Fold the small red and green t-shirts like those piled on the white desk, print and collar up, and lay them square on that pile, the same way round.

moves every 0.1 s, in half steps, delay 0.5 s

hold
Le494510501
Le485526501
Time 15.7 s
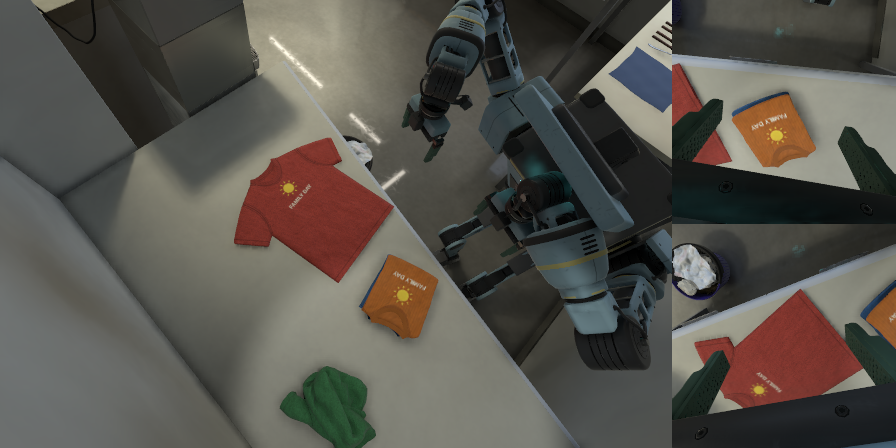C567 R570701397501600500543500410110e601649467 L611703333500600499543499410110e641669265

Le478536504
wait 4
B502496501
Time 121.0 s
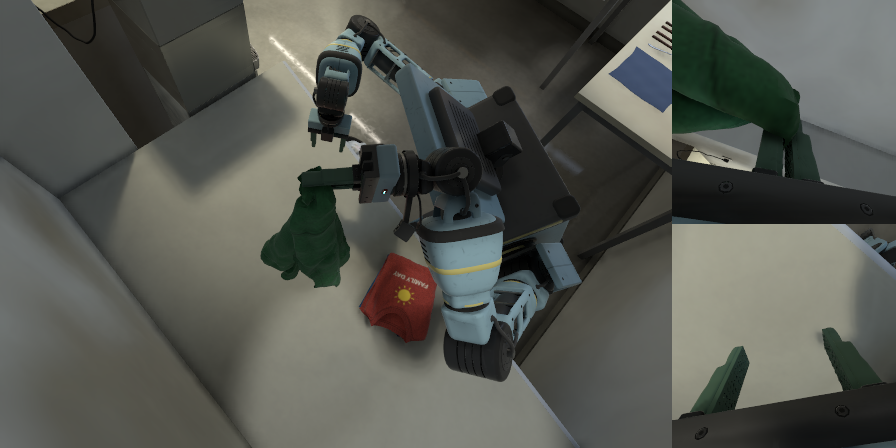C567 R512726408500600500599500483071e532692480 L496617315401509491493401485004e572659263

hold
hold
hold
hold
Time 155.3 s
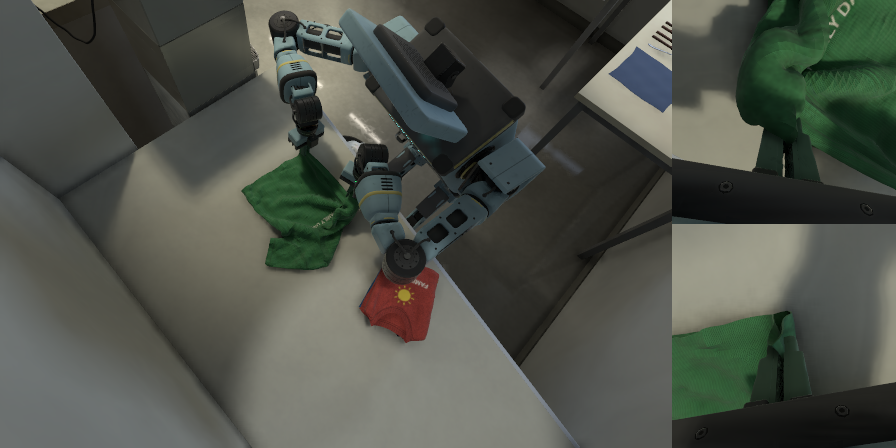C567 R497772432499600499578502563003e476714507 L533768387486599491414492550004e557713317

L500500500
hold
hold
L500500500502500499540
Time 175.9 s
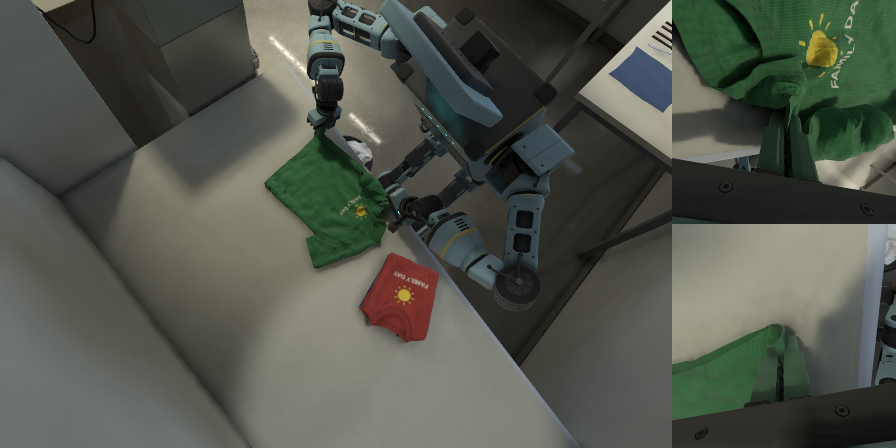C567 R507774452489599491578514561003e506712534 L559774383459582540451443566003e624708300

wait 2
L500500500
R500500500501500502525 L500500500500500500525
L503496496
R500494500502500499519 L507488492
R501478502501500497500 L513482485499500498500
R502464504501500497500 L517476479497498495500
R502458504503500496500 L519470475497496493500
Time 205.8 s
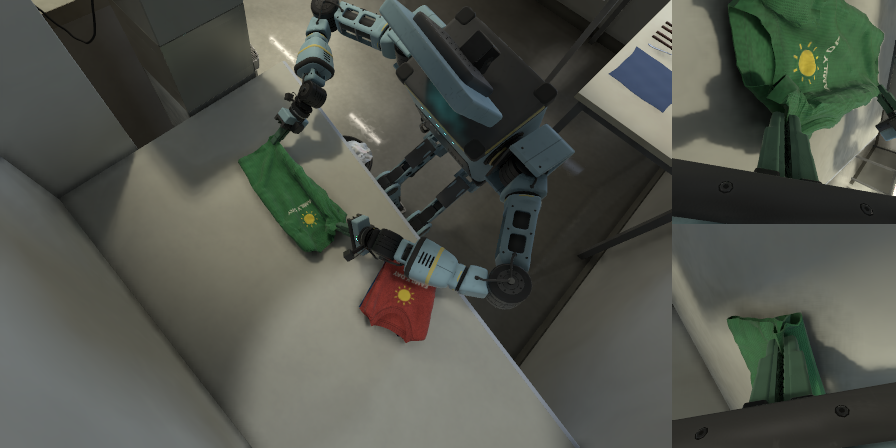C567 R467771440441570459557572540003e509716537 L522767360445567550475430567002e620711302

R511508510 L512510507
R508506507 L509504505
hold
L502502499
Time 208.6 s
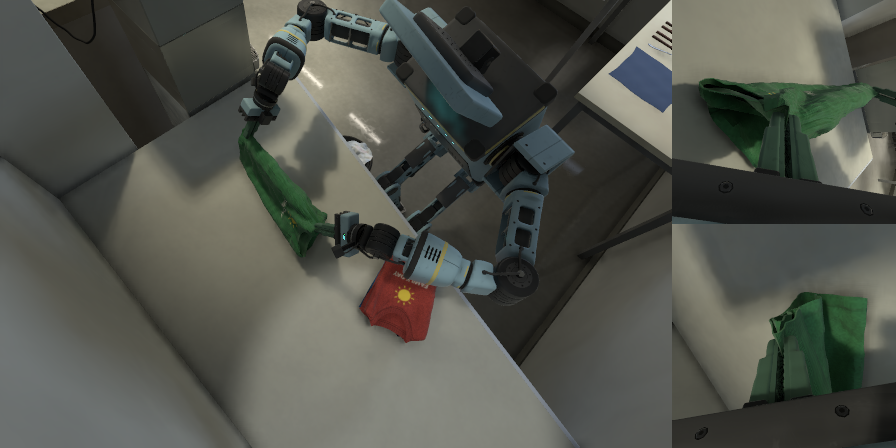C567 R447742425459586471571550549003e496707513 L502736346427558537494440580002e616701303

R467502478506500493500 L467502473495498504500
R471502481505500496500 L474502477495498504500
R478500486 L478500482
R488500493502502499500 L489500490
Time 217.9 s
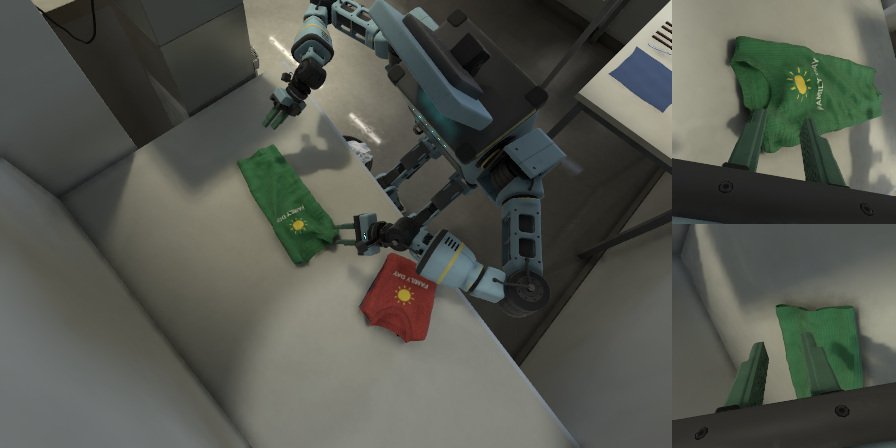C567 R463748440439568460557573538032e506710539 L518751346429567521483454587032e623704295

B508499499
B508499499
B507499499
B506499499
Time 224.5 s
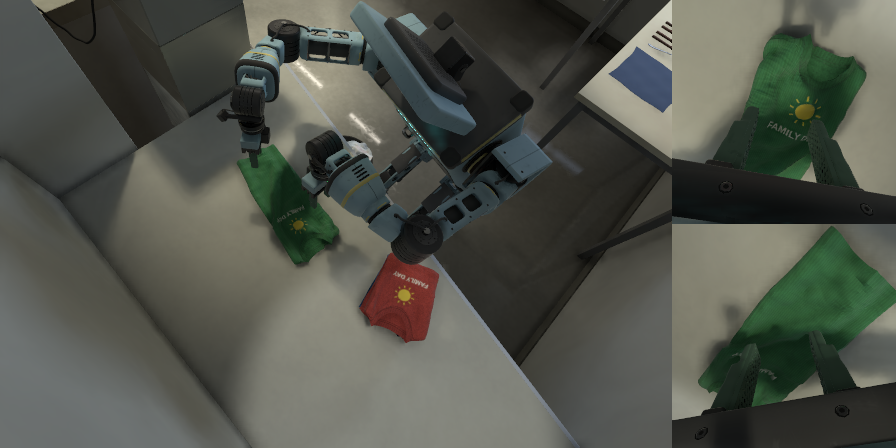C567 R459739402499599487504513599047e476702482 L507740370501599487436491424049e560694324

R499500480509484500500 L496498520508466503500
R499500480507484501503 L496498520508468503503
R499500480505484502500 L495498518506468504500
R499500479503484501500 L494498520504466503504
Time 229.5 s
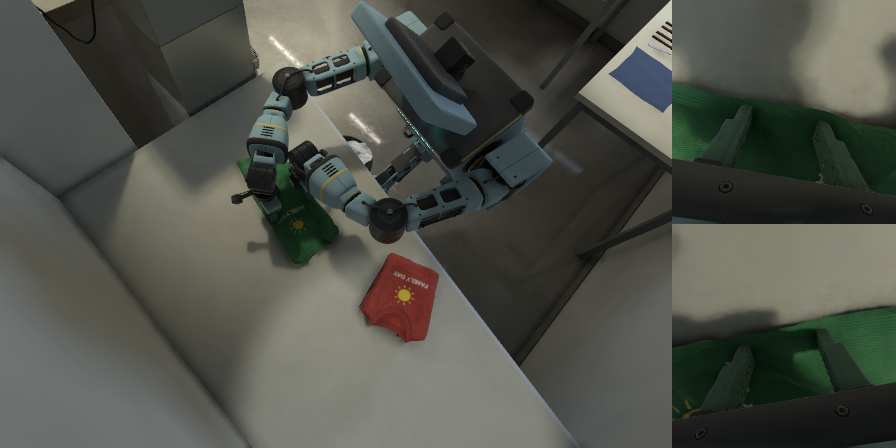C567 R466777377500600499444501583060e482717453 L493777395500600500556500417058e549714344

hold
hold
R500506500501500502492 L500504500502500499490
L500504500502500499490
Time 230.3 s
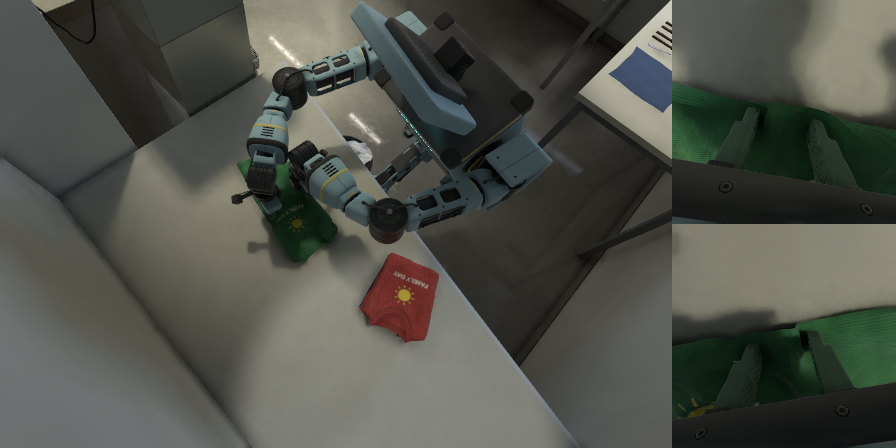C567 R467777377500600499444501583038e482717453 L493777395500600499556500417046e549714344

L499504498500500500490
L499504498500500500490
L499504498500500500490
hold
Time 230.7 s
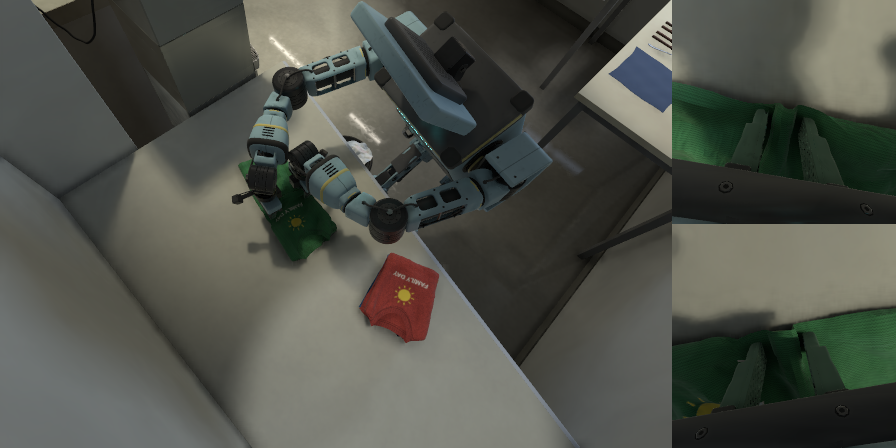C567 R467777377500600499444500583037e482717453 L493777395500600500556500417039e549714344

L500504500500500500504
R500506500500500500493 L500504500500500500495
hold
hold
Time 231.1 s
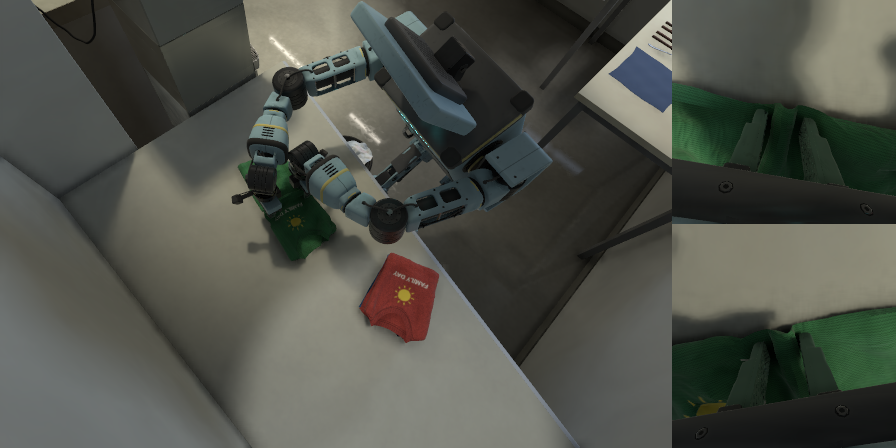C567 R467777377500600500444500583030e482717453 L493777395500600500556500417028e549714344

R499506503
R499506503502502499492 L499506498502500499490
L499506498502500499490
L499506498499500498503
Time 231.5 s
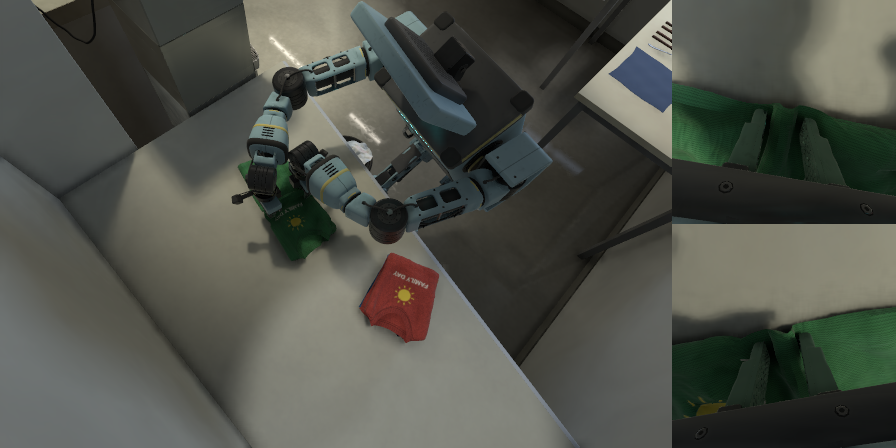C567 R467777377500600499444500583023e482717453 L493777395500600500556500417024e549714344

hold
R499506503500500500492 L500506500500500500491
R498506501500500500492 L500506500500500500491
L499506498500500500495
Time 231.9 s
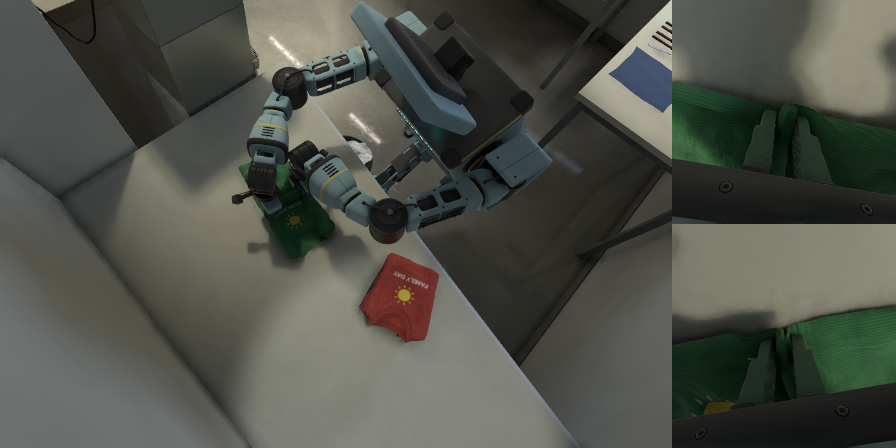C567 R467776377500600500444500583016e482717453 L493777395500600500556501417015e549714344

L501506497500500500495
L501506497
hold
hold
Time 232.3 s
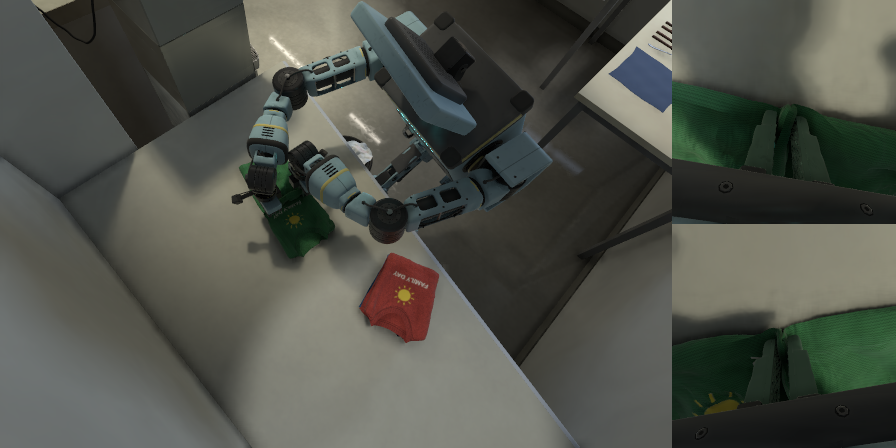C567 R467776377500600499444501583008e482717453 L493777395500600500556500417010e549714344

hold
hold
hold
hold
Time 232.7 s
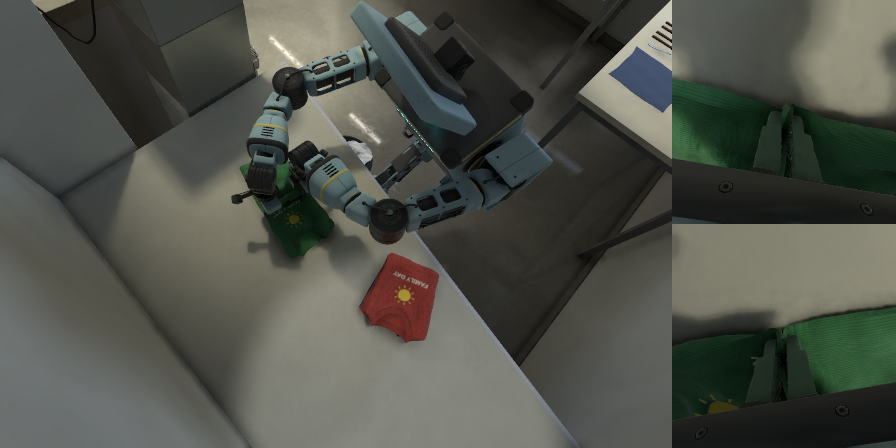C567 R467776377500600500444501583008e482718453 L493777395500600500556501417007e549714344

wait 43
R500500500 L499500498
R500492500 L499490498
R498480501 L499478498
R498468501 L502468499
R500458500 L502460499e498472496
R502454499 L500456500
R500454500 L500454500
R500452500 L500452500
R500454500 L500454500
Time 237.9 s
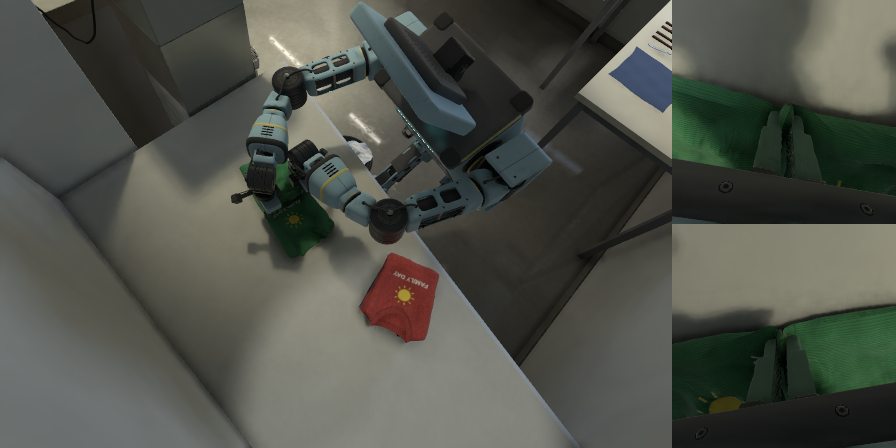C567 R466774377500600500444500583007e481716453 L493774395500600500556500417007e549712343

R499454498 L500454500
R499454498e500468496 L500454500
R500454500 L500454500
R500454500 L500454500
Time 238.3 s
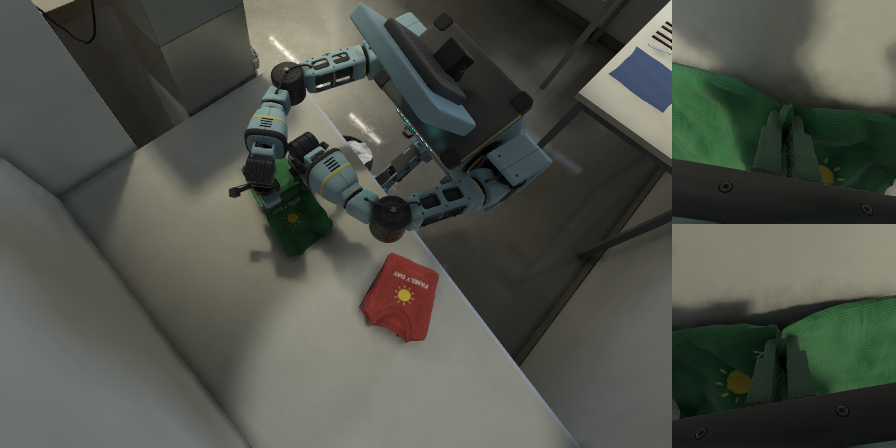C567 R467764377500600500444500583007e481711453 L493764395500600500556500417007e549706342

R500454500 L500454500
R500454500 L500454500e499466507
R500454500 L500454500e499470507
R500454500 L500454500e499474507
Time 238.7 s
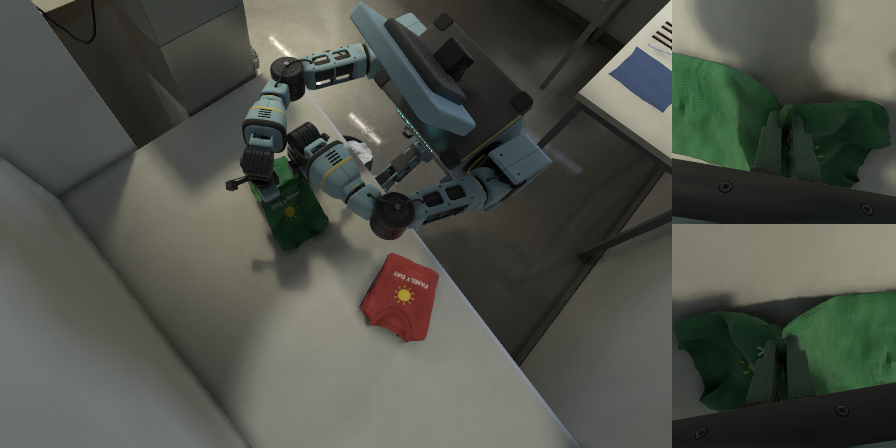C567 R466753377500600500444500583007e481705453 L493754395500600500556500417007e549701343

R500454500 L500456500
R500452500 L497452499
R500454500 L500456500
R500454500 L499454498
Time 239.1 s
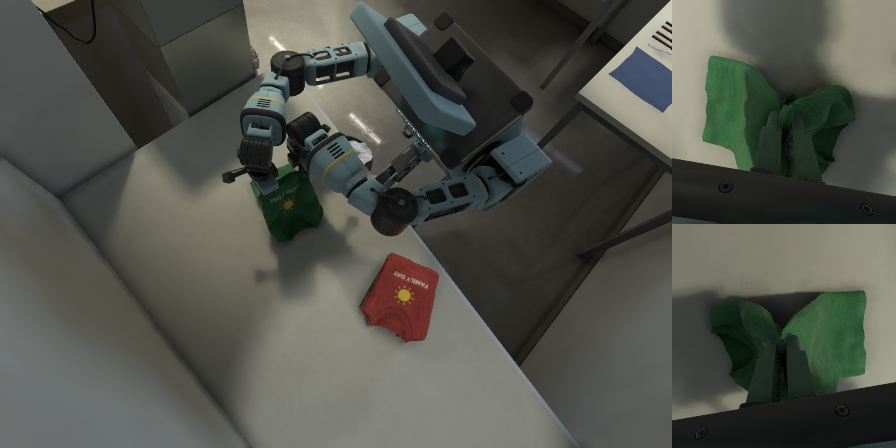C567 R467743377500600500444500583007e481700452 L493743395500600500556500417007e550694343

R499454498 L499454498
R499460498 L500460500
R500464500e507470497 L500464500
R500474500e507466501 L500474500497500499500
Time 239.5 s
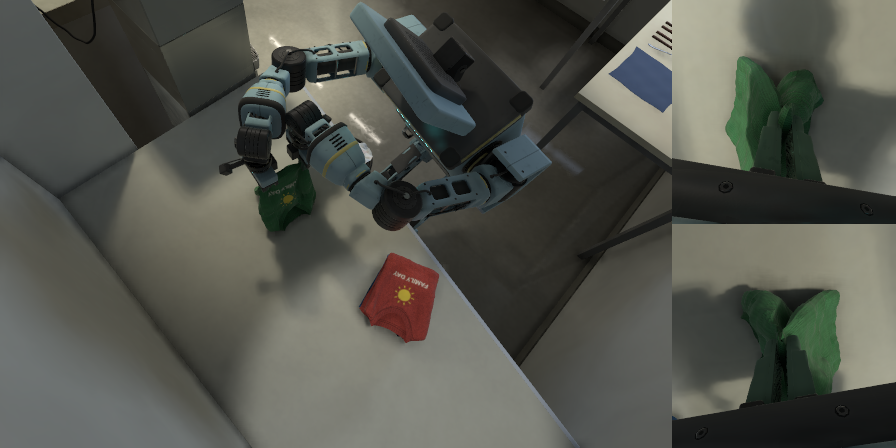C567 R467733377500600500444500583007e482695451 L493733395500600501556501417007e550689345

R500480500e505474497 L500482500
Re503490501 L500492500500500500500
hold
R500500500 L500500500
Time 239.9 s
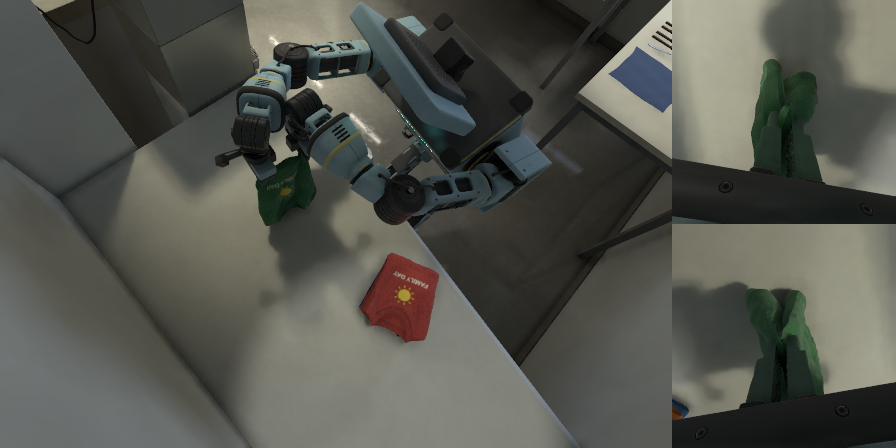C567 R467723377500600500444500583007e484689449 L493724395500600501556501417007e550685346

hold
hold
hold
hold
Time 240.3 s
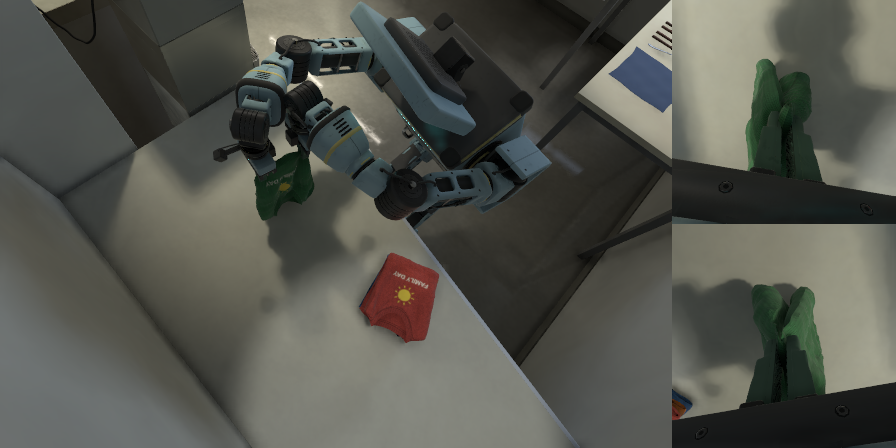C567 R467720377500600500444500583007e484686449 L493720395500600500556500417007e550683347

hold
hold
hold
hold
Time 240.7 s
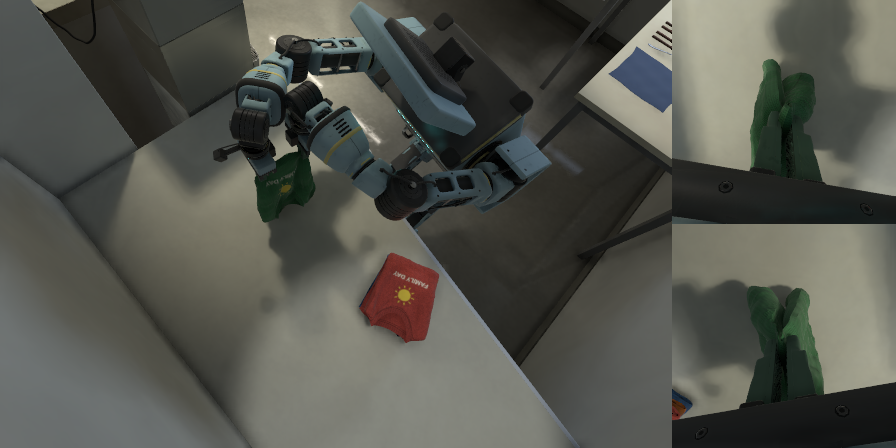C567 R467720377500600500444500583007e484686449 L493720395500600500556500417007e550683347

hold
hold
hold
hold
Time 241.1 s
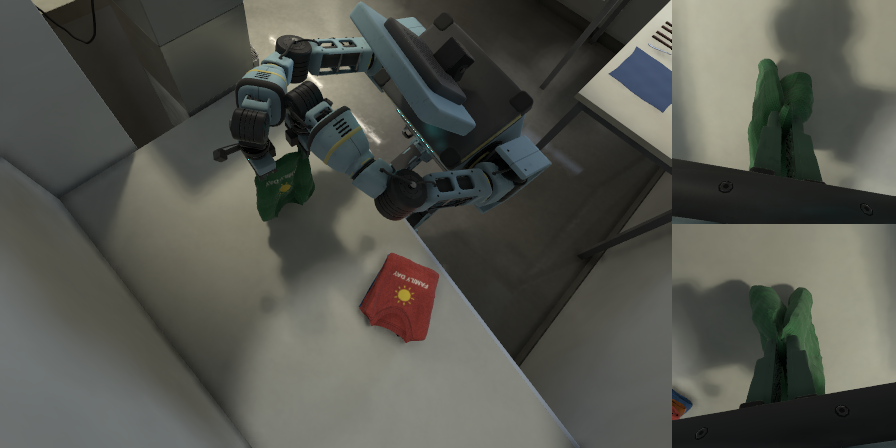C567 R467720377500600500444500583007e484686449 L493720395500600500556500417007e550683347

hold
hold
hold
hold
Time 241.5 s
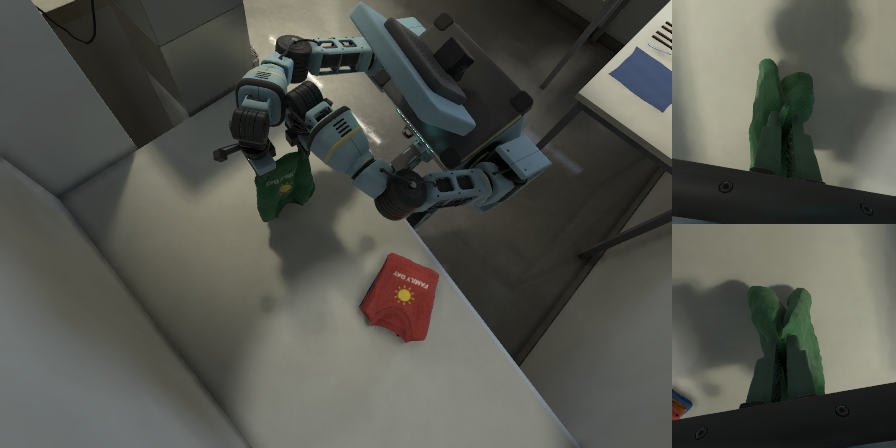C567 R467720377500600500444500583007e484686449 L493720395500600500556500417007e550683347

hold
R498498501500504500500 L500498496500504500500
R498496501499508498500 L503496492500506500500
R498492501497512499500 L504494489497510499500
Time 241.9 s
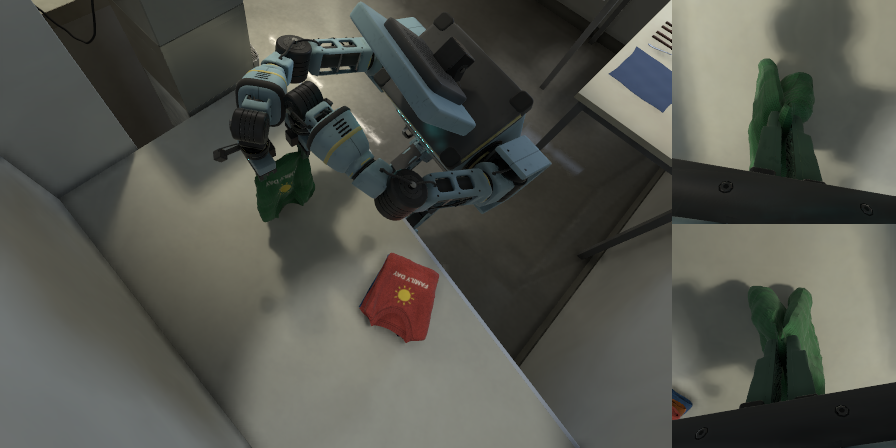C567 R467720377500600500444500583007e484686449 L493720395500600500556500417007e550683347

R496492502497514499500 L505492487497516499500
R495490503497518499500 L504490485497520499500
R496488500497522499500 L504488480497522499500e506486493
R496488500497522499500 L505488478496522497500e511480490
R496488500497522499500 L507488477496522497500e515474489
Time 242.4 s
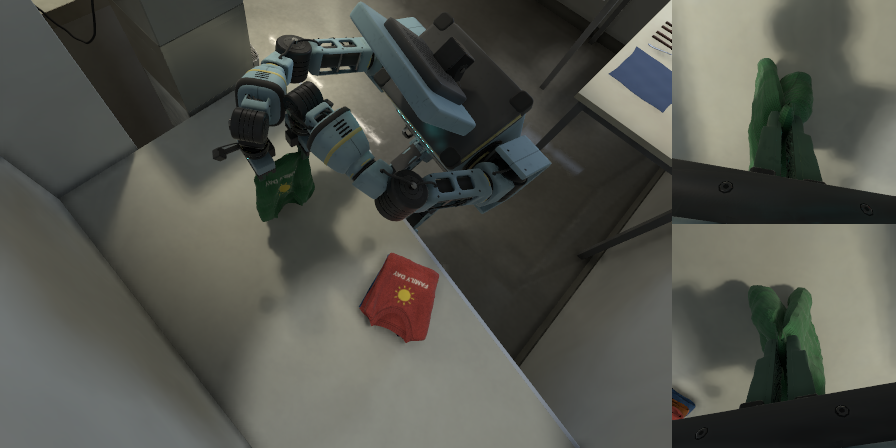C567 R466719377501600500448501585007e484686450 L494720394500600500553500415007e551683346

R497488499496522500500 L504490476495522498500
R499488498495522498500 L503488474494522501500
R498490496495522498500 L504488471494522501500
R497490495495520498500 L504488471495522498500e511482490
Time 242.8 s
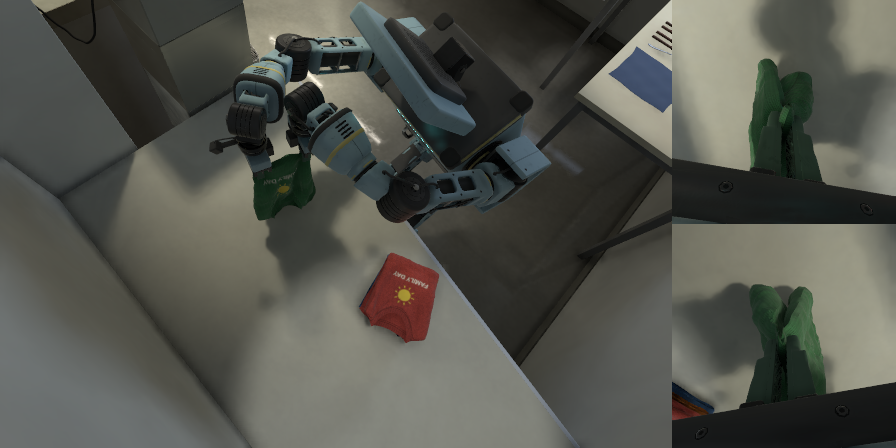C567 R465717377501600497460503592007e484685450 L495717390501600498540497408006e552680345

R499488494493520499500 L502488472495522498500e514472493
R500488496493522499500 L501488471493520499500e514478491
R499488494494522501500 L501490471493520499500
R500488491494520501500 L501490469493522499500
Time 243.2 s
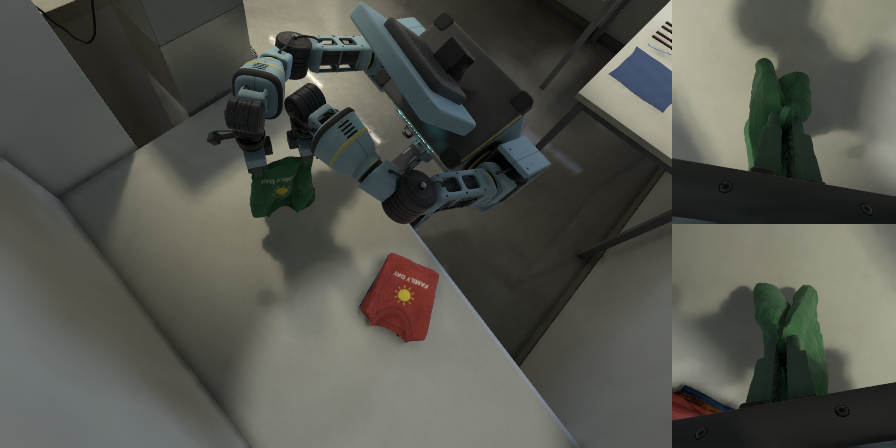C567 R465714377501600494476506597007e484684451 L496715385501600494524494403006e554678342

R502490490493520499500 L502488466492522502500
R503490492493522499500 L502488468492522502500
R503488492492522502500 L501488469491522500500
R502488490492520502500 L500488467491520500500
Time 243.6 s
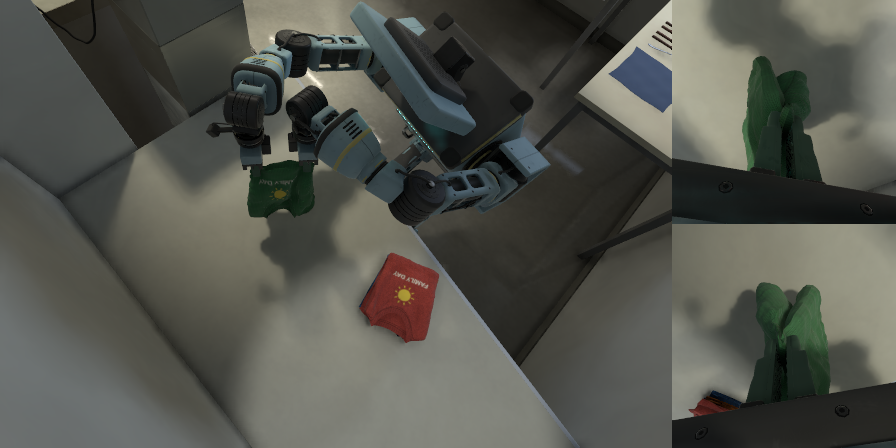C567 R465712376501599489493511599007e484683452 L496712379501599489508489401006e557673340

R502488490492520502500e501490506 L499488465492520502500
R503488488492520502500e502488504 L499490465492520502500
R503488488492520502500 L499490465492522502500
R505490487492522502500 L497488466491522504500
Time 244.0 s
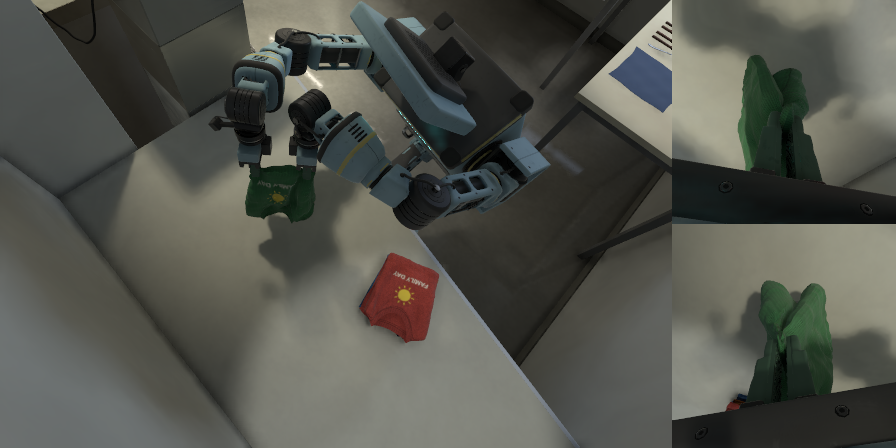C567 R465709374498598483510517598007e484683453 L497709370498598483489483402006e559672337

R505490487491522504500 L497488466491520504500
R507488486491520504500 L497488466492520502500
R507488486491520504500 L497488466492522502500e518490482
R506488484493520503500 L496490464491520504500
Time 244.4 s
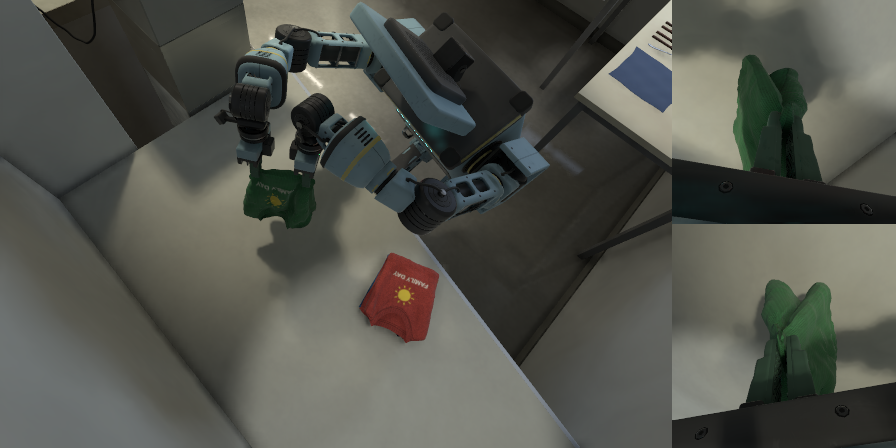C567 R466707372495597478523523595007e484681454 L497707364495597478477477405006e562671333

R507488483493520503500 L496490464492520506500
R507490483491520504500 L496490464492520506500
R507492483491520504500 L496490464492520506500
R507492483492520506500 L494492465491520504500
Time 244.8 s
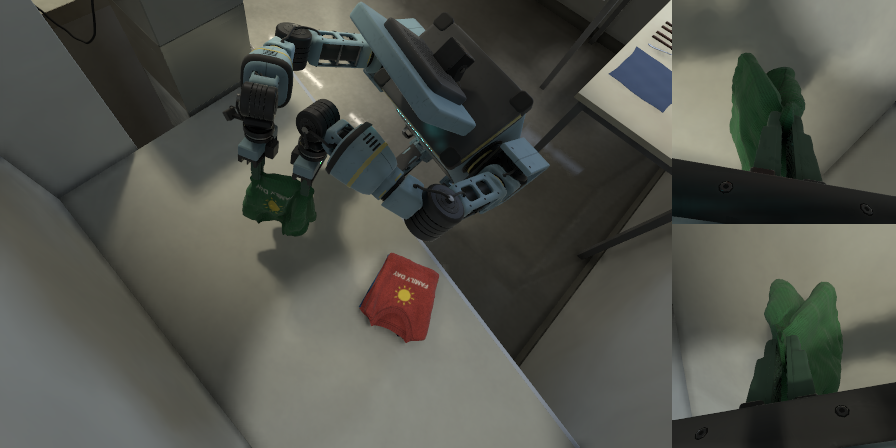C567 R467704368487595473539530587007e484680455 L496704355488595473461470413006e565670329

R507494481492520506500 L494494463492520506500
R508496480492520506500 L495496462492520506500
R510496480493520508500e509486491 L496498464492520506500
R508498480493518508500 L493500468493520508500
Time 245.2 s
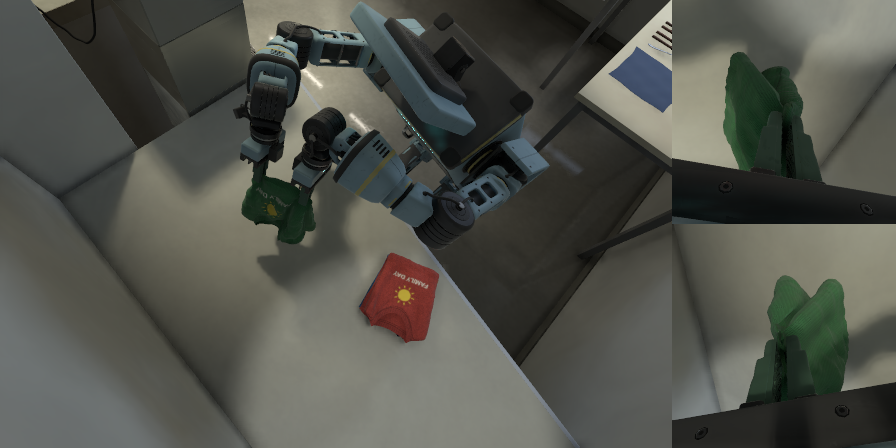C567 R468702365481593470550536579007e485679454 L495702348481593470451464421006e570669324

R507500483494516505500 L494500469493518508500
R507500486494514505500 L496500473494516505500
R506498488495512504500 L497498479495512504500
R505500491497508504500 L497498484497508504500
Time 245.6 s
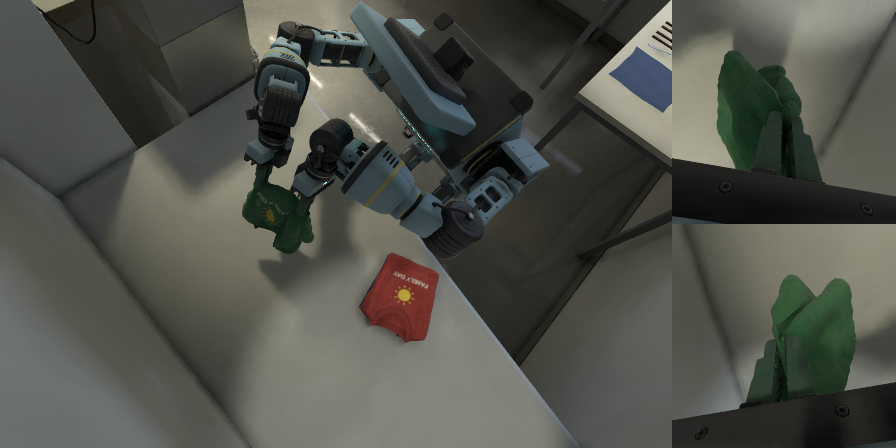C567 R470701361472590468559543568007e487677451 L494701340472590467441457431006e574670319

R502500495498504501500 L498500492
hold
hold
hold
